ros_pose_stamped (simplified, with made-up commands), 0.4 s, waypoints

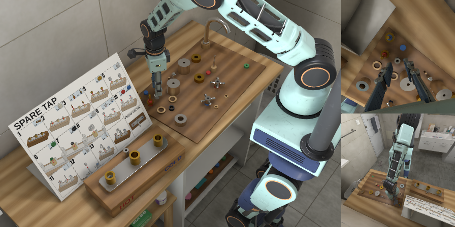R 530 79 64, 0 0 -100, 79 -62 0, 35. Base. Camera -144 858 1126, 40 -51 -76, -79 -61 -1
pose: {position: {x: 0.5302, y: 0.0792, z: 0.0636}, orientation: {x: 0.899, y: 0.438, z: -0.002, w: 0.000}}
gripper: {position: 0.0350}
base: {forward: 0.0000, left: 0.0000, turn_left: 0.000}

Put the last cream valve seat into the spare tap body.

pose: {position: {x: 0.5308, y: 0.0836, z: 0.0366}, orientation: {x: 0.899, y: 0.437, z: -0.001, w: 0.000}}
base: {forward: 0.0000, left: 0.0002, turn_left: 0.000}
